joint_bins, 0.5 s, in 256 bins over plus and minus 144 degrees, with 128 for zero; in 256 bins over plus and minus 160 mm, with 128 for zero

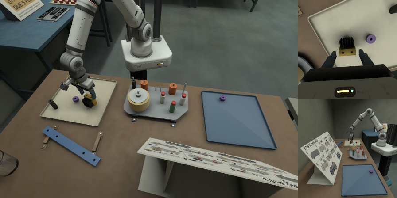R joints 48 30 108 0 42 -9, 402 -375 84, 0 0 -100, -62 -78 0, 71. Torso joints 585. Base. Camera 980 -186 721, -59 16 -79, 24 97 2

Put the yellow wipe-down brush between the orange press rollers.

128 130 128 128 126 128 164 128 128 128 128
